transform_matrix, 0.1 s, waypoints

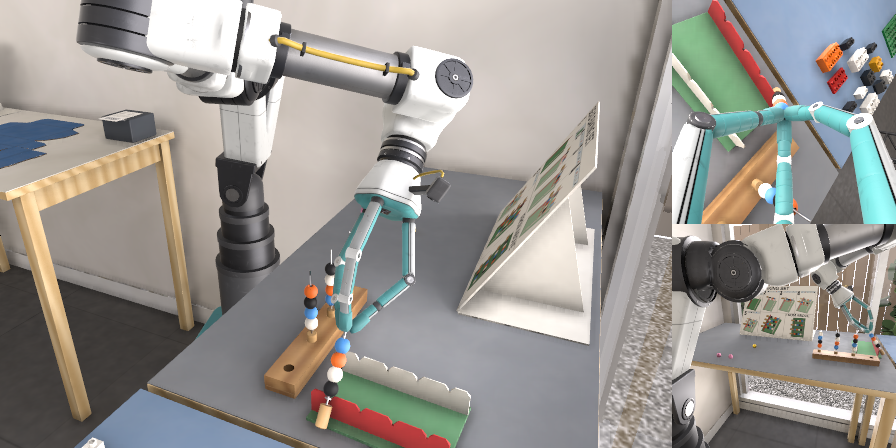R 350 -627 910, -21 -64 -74, -94 -7 34, 0, tips 0 -6 199, 6 3 199, -5 4 199. Base. Camera 420 -1143 1283, -15 89 -43, 99 16 0
matrix: 0.267 -0.939 -0.215 0.350 -0.767 -0.073 -0.637 -0.627 0.583 0.335 -0.740 0.910; gripper: 0.000; thumb: 0.000 -0.006 0.199; index: 0.006 0.003 0.199; middle: -0.005 0.004 0.199
base: 0.000 0.000 0.000

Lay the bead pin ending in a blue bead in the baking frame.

matrix: 0.283 -0.930 -0.235 0.363 -0.716 -0.042 -0.696 -0.591 0.638 0.366 -0.678 0.867; thumb: 0.000 -0.004 0.199; index: 0.002 0.001 0.198; middle: -0.002 0.002 0.198
